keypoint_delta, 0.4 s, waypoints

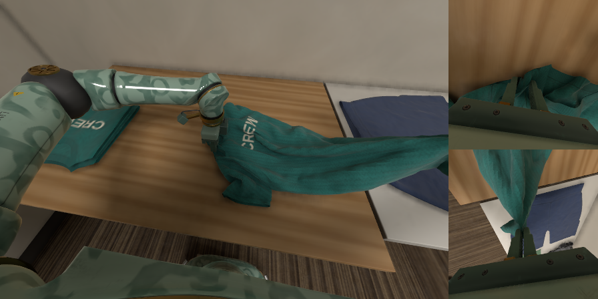R 427 188 162, 32 92 20, 7 -24 97, 4. L -34 432 331, 0 100 0, 15 0 99, 25. Base. Head 9 54. Camera 447, 0 81 58, 100 0 0

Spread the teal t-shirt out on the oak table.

R500500501501499503500501495 L499503501499499490501499504 B500500500
